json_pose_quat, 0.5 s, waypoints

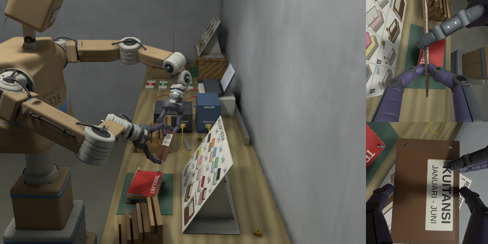R 471 35 193, 70 49 -52, 32 44 84, 116, tips 0 -66 146, 0 66 147. L 478 98 215, -22 -60 -77, -93 -10 35, 0, tips 0 6 145, 0 -7 145. Base. Camera 510 -1379 859, 2 93 -37, 100 -1 2
{"right": {"position": [0.471, 0.035, 0.193], "rotation": [0.262, 0.335, 0.805, 0.413], "gripper": 0.116, "thumb": [0.000, -0.066, 0.146], "index": [0.000, 0.066, 0.147]}, "left": {"position": [0.478, 0.098, 0.215], "rotation": [0.321, 0.735, -0.587, 0.108], "gripper": 0.000, "thumb": [0.000, 0.006, 0.145], "index": [0.000, -0.007, 0.145]}, "base": [0.000, 0.000, 0.000]}

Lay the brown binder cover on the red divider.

{"right": {"position": [0.470, 0.035, 0.194], "rotation": [0.262, 0.333, 0.806, 0.414], "gripper": 0.094, "thumb": [0.000, -0.059, 0.146], "index": [0.000, 0.056, 0.148]}, "left": {"thumb": [0.000, -0.016, 0.132], "index": [0.000, 0.025, 0.124]}}
